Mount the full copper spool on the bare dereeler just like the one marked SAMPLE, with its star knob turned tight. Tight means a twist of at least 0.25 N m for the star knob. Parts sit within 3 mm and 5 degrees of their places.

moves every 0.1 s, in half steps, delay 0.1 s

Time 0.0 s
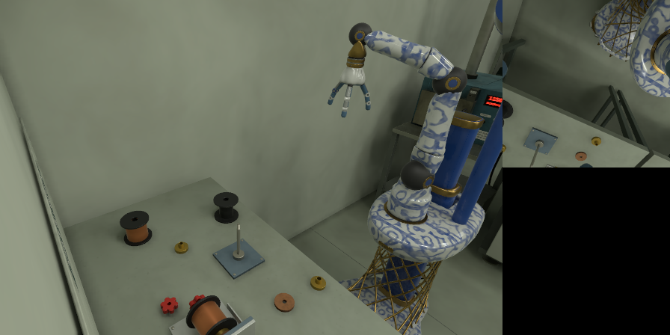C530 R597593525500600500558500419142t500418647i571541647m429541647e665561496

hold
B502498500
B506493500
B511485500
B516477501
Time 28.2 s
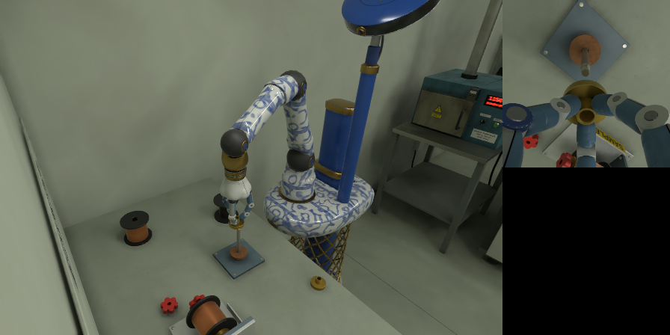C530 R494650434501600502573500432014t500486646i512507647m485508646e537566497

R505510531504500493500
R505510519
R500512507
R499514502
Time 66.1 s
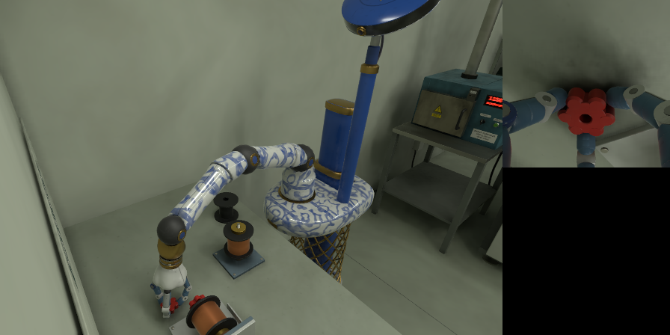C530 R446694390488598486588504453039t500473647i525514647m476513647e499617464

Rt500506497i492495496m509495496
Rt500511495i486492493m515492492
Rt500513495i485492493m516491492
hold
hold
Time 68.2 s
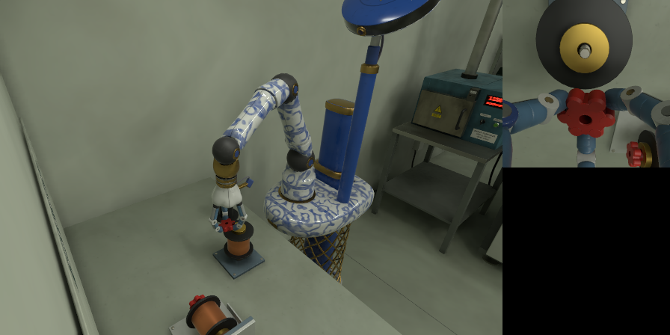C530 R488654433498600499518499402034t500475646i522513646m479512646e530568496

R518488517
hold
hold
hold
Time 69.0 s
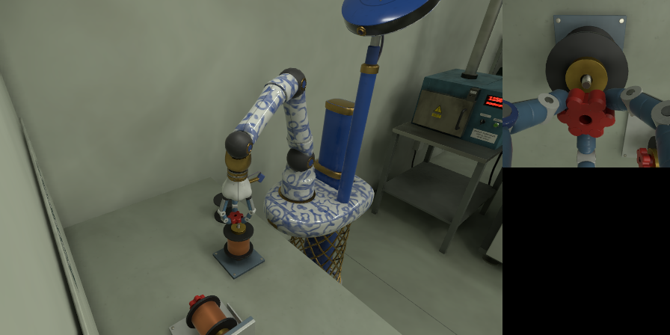C530 R493653438493600502512503401034t500475646i522513646m479512646e537564500

R510512510501498514500
R504514505
R500516500
R500514500
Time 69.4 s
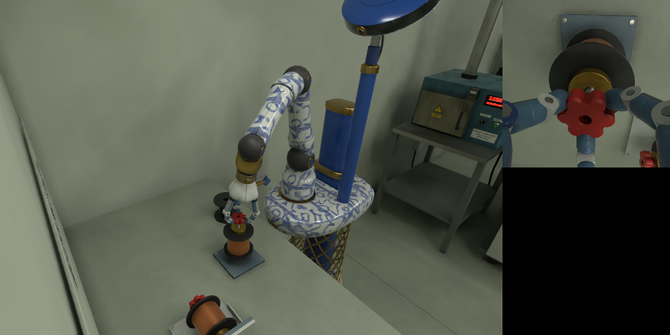C530 R495655440485599502513504401034t500475646i522513646m479512646e541563503

R500514500
R500514500
hold
hold
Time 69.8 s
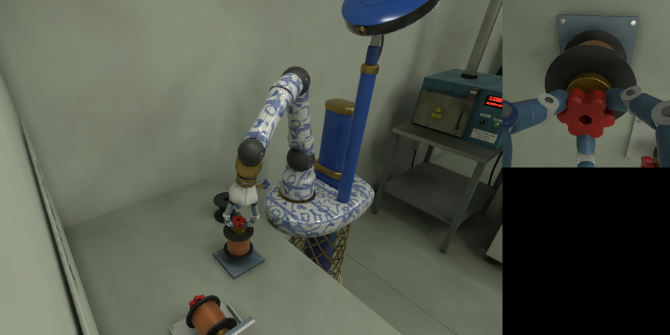C530 R495659440485599503513504401034t500475646i522513646m479512646e540563502

R499500502
hold
Rt500512495i485492493m515490493
R499500502499504497500t500504499i495497498m505496498
R499500502499508497500t500499500i501500500m499500500
R499500502498516496500
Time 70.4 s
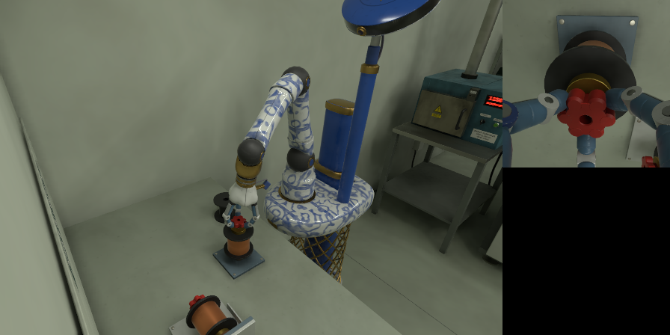C530 R495659440486599502511504401035t500475646i523513646m478513646e540563502

R500500500496526495500m500499500
R499498502494542494500
R499498502494560494500
R498498499494574494500i498499500
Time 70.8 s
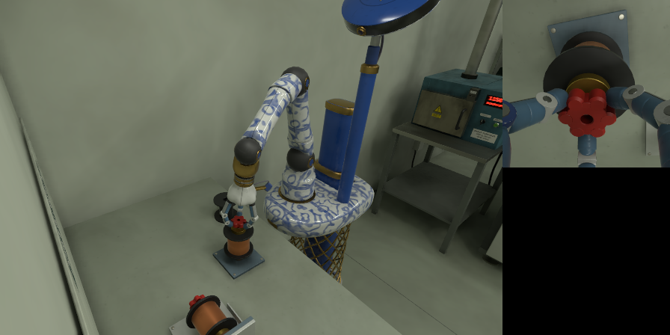C530 R495659440489599502492501400038t500474646i524514647m477514647e540564501

R498498499494580494500i497499499m501497499
R497498501494582494500
R497496501495584493500t500502500
R497496501495584493500i496500499m501497500
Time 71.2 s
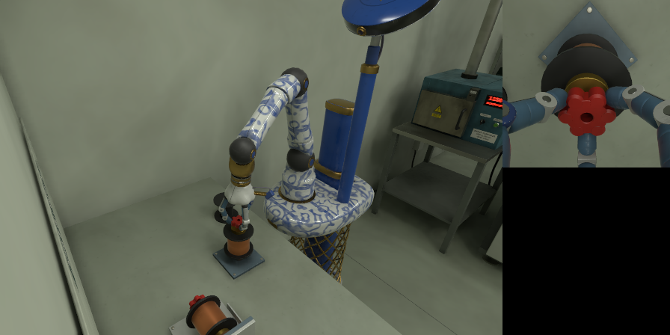C530 R495658440495600502434498425038t500473646i524513647m478514646e539564500

R497496501498584492500t500503499
R500496500499578495500m501497500
R500498500500568500500
R500498500500540500500i496499499m502497499
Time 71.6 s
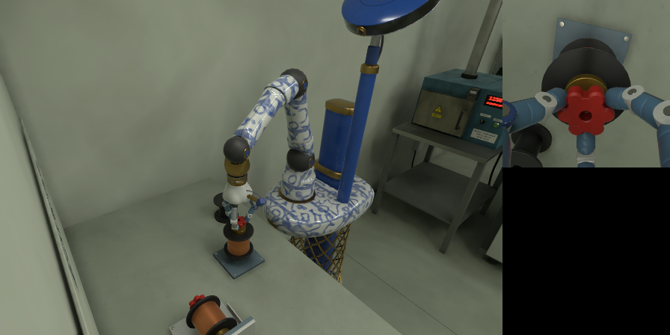C530 R495658440501600501405501469037t500473647i524513646m477513647e538565499

R500498500500514500500t500504499
Rt500504498
Ri496499498
R499498502t500502498i498500498m501499498
R496498502t500495499i504504499m494503499
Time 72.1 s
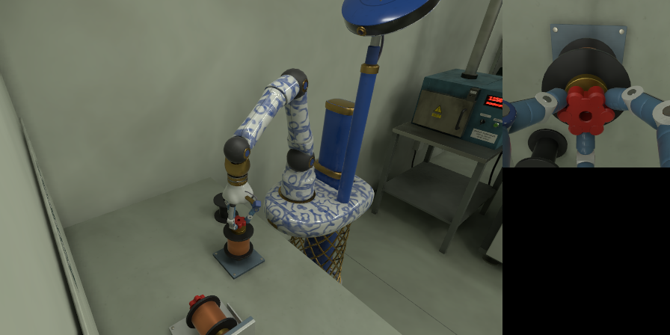C530 R495658440500600501401501486037t500473646i523514646m477512647e538565499

R493496500t500487499i511508499m487507499
R488496500t500485500i513509500m486508500
R485500498i510505501m491506501
R485502498t500496501i504501501m497503501
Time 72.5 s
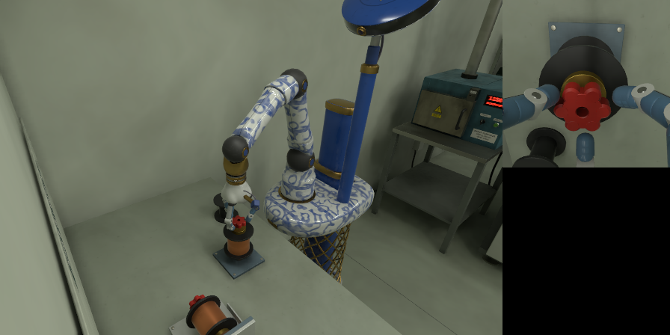C530 R494657440500600501401500486058t500462645i531520645m467518646e538565499

R484500496t500500501i501499501
R487500479500494500500
R487502463500486500500
R478502458500484500500t500504500
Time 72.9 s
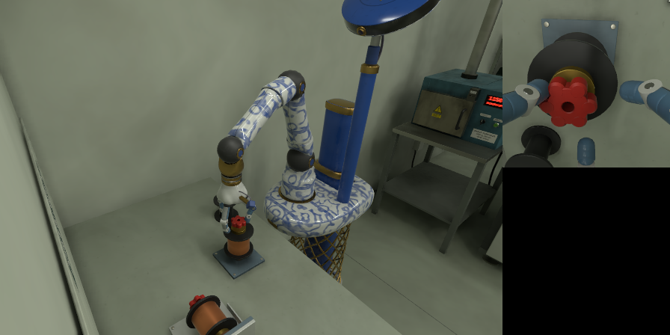C530 R491657438501600501401501485068t500456647i536521646m464521647e536566496

R466502467499484502500t500506500
R457502482499484502500t500507500
R453502501499482502500t500509499
R458502522500482500500t500510499
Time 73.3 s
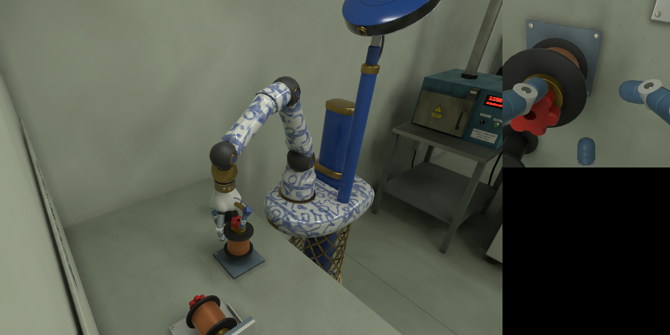C530 R486658430501600501404501473070t500453647i536521647m464521647e530570490

R468500539500480500500t500507499
R491500541497480501500
R509500537500482500500
R525498533500484500500t500497500
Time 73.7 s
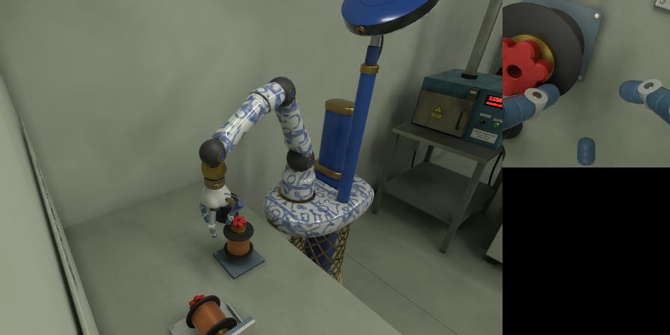C530 R479658436500600501408501461062t500466646i536521647m464521647e528569493

R536498521500484500500t500495500
R545500505500482500500t500493501
R548500488500482500500t500492501
R546500469501484498500t500492501
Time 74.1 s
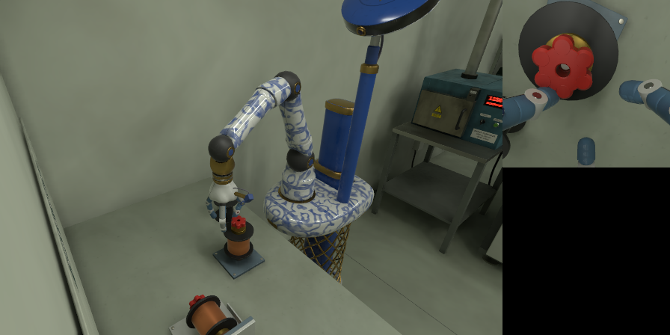C530 R485658441500600501413500450062t500465645i536521647m464521647e533566498

R537500456501486498500t500495501
R517502450500484500500
R501502450498484499500t500501500
R485502457498484499500
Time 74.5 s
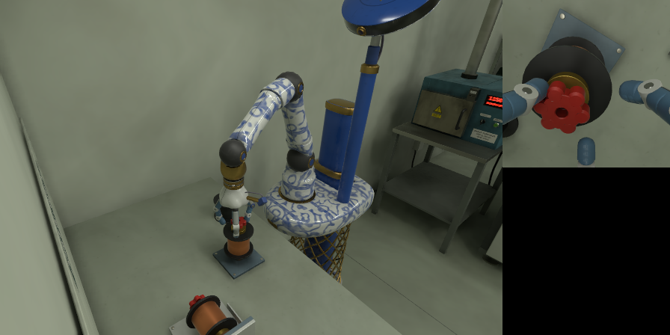C530 R492658434500600502420501440069t500454647i536521647m464521647e534567495

R472502465498484499500t500506499
R460500482499484502500t500508499
R453502501499484502500t500510499
R454502524499482502500t500510499
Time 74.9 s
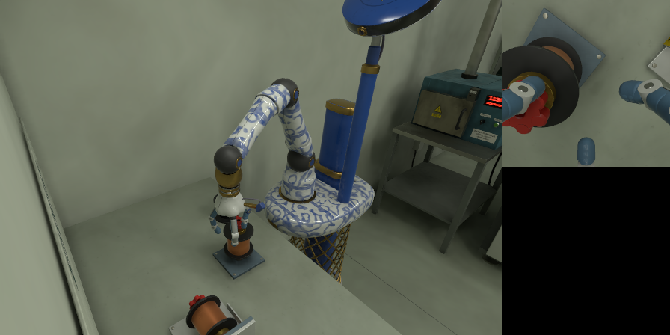C530 R490658426501600501427502432071t500451647i536521647m464521647e529571489

R468500535500480500500t500503500
R491498541500480500500
R507498541500482500500t500498501
R522500538500484500500t500495501
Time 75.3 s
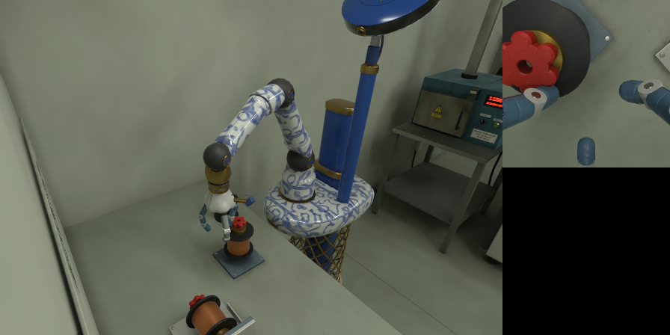C530 R482658431501600501437501422062t500465646i536521647m464521647e527570492

R536500525500484500500t500494501
R548500509500484500500t500492501
R554500494500484500500t500493501
R548500477500484500500t500496501
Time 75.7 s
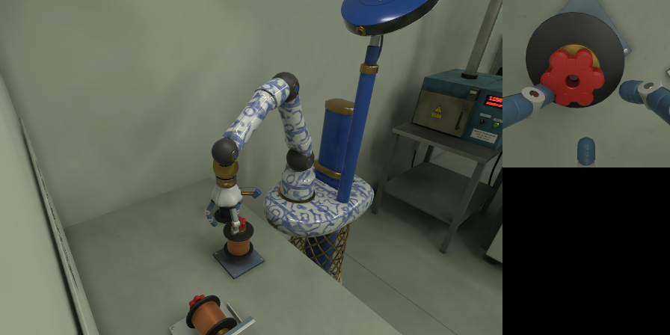C530 R488658437500600501447501415065t500460646i536521647m464521647e532567497

R539500465501484498500t500499500
R523500456499484497500
R506500453498484499500t500502500
R487502458500484500500t500504499
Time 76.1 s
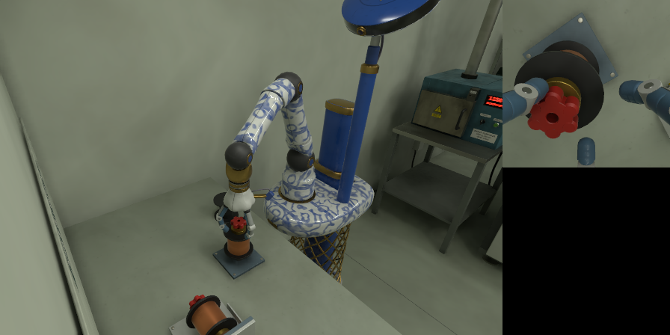C530 R496658432500600502457501410069t500454647i536521647m464521647e533567495

R473502466500484500500t500507499
R460502482497484501500t500510499
R447500500497482501500t500511499
R457502519500480500500t500504500
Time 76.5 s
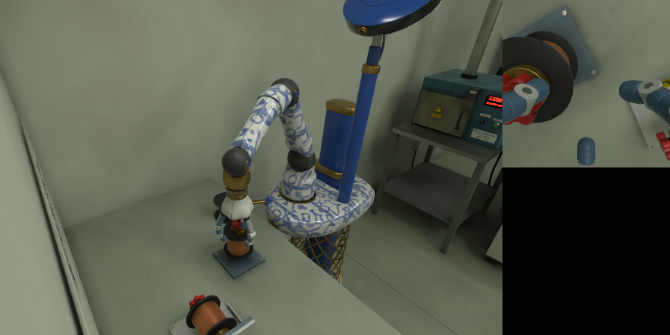C530 R494658423501600501468501405066t500459646i536521647m464521647e529570490

R472500532500480500500
R488500541499482502500t500497501
R502500545499484502500t500495501
R521500540500484500500t500493501
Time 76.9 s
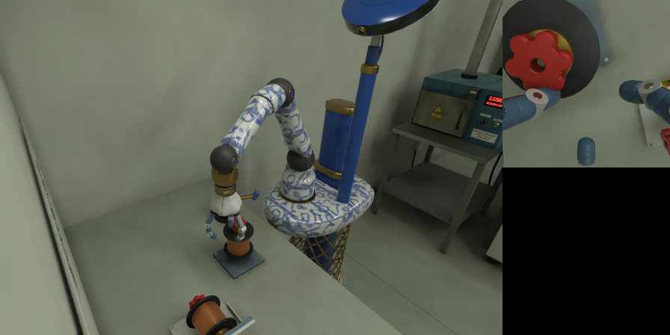C530 R487659429500600501481501402061t500466646i536521647m464521647e527570492

R539500532501482498500t500491501
R553498516501484498500t500492501
R555498501500484500500t500495501
R548500484500484500500t500498500
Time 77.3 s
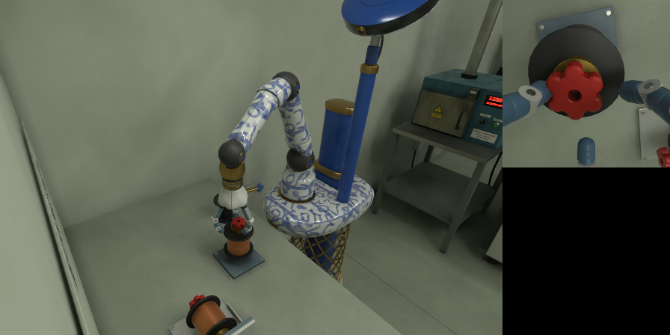C530 R493659435500600501493501400067t500457647i536521647m464521647e532566498

R540500470501484498500
R526500459501486498500t500503499
R510502458498486499500t500505499
R492502458498484499500t500508499
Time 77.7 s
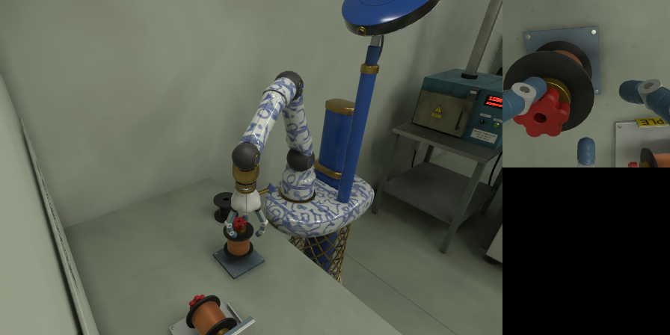C530 R501659430500600502505502400071t500452647i536521647m464521647e534566496

R473502466498482499500t500509499
R456502480499482502500t500509500
R456502500500482500500t500503500
R462500518498482499500t500499501
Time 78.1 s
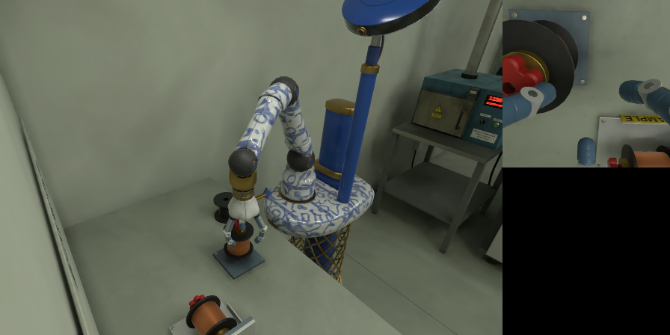C530 R498659423501600501516501401064t500463646i536521647m464521647e529570491

R469500530497482501500t500496501
R482500543499482502500t500494501
R500500548500484500500t500492501
R520500550501484498500t500489502
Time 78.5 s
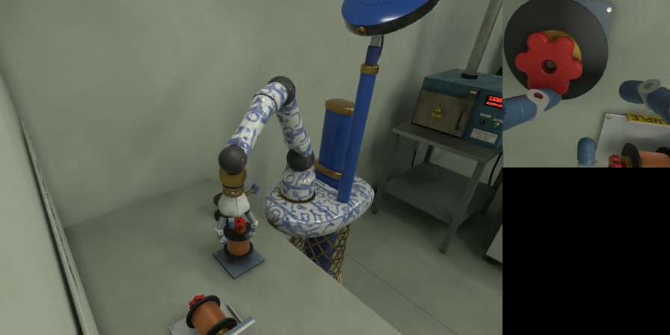C530 R492659428500600500529500404061t500467645i536521647m464521647e528569494

R537500544501486498500t500489502
R530498524500492500500t500494501
hold
hold
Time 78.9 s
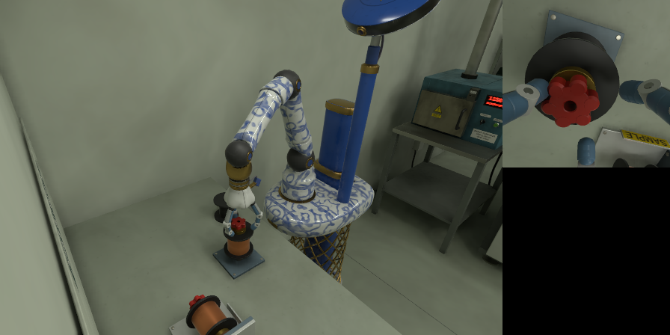C530 R497659436500600501539500408069t500455647i536521647m464521647e533566500

Rt500501500
R499500502500498500500t500503499i498499500m503498500
R494500510500490500500t500506499i496497500m504497500
R492500518500484500500m505497500
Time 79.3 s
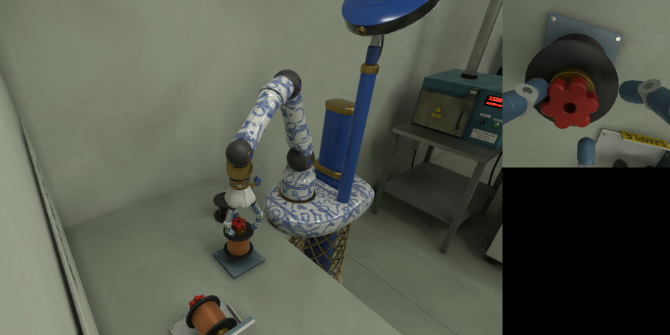C530 R497659436500600501539501408068t500455647i535520647m465520647e533566500

R494498519500482500500t500505500i496497500m505497500
R494498515500484500500t500505500i495498500m505497500
R495498509t500505500i495498500m505497500
R498500503t500505500i495498500m505497500
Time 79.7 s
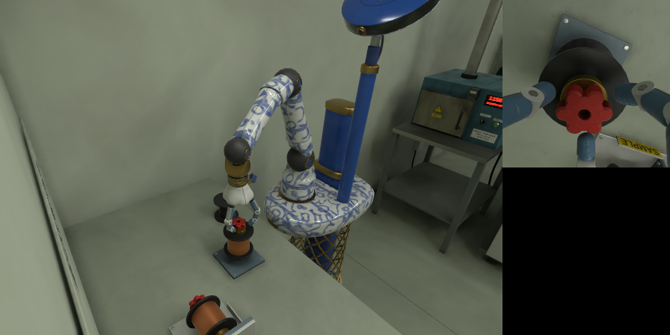C530 R495659440500600501550501413055t500462647i531517647m470517647e534565502

Rt500505500i496497500m505497500
Rt500505500i496497500m505497500
Rt500505500i496497500m505497500
R500500500500502500500t500505500i498499500m501500500
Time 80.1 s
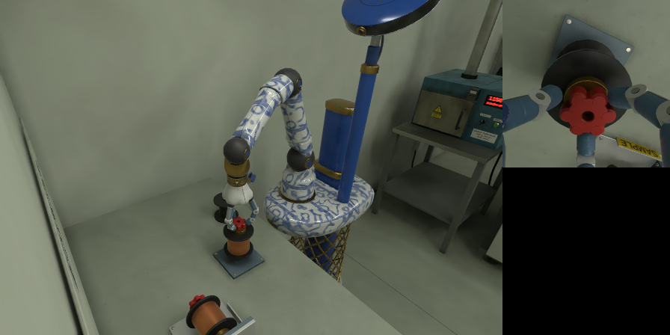C530 R495659440500600501551501414043t500468646i526515647m476514647e534565502

R500500500500508500500t500505500i500500499
R500500500500514500500t500505500
R500500500500530500500t500505500
R500500500502550501500t500504499i495497499m506496498
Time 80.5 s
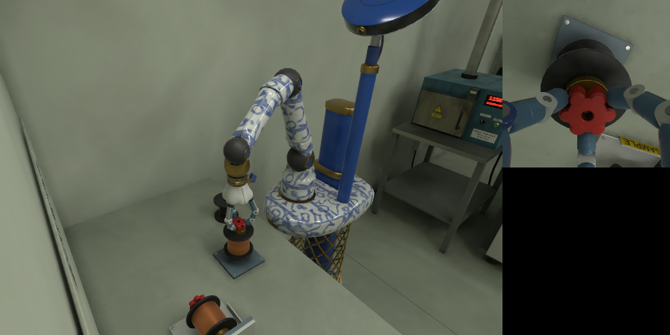C530 R495659440500600501547501412039t500473647i525514647m476514647e534565502

R502500501502576501500t500512495i484491494m517489492
R502500501502598501500t500519490i475486487m526483485
R500500500502608501500i477487488m524484486
R500498500502610501500t500520490i475486486m526483484
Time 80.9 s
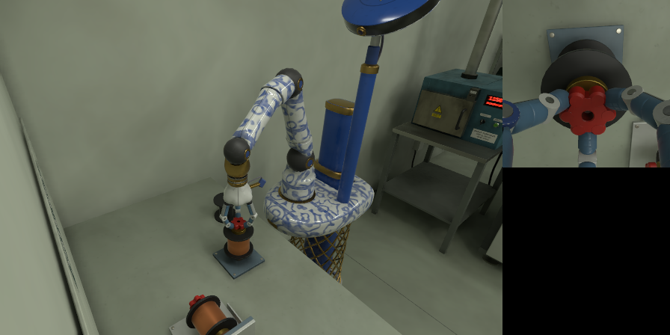C530 R495659440500600501495501400034t500476646i523513646m479514646e535565501

R499498502502612501500t500522489i473485484m528481482
R499498502502612501500t500524488i471485483m529480481
R500498500502612501500t500521489i473487485m525482483
R500498500501608503500t500518492i477490489m520484488
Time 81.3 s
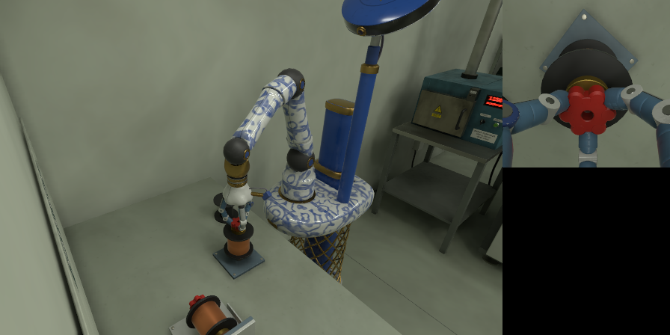C530 R495659440501600501431501427033t500476646i523512645m480514646e536565500

R500498500501594503500t500520490i474489486m523482485
R500498500502578501500t500523489i471488484m525480483
R498498499502558501500t500524487i468488482m525478481
R498498499502540501500t500524488m524477482
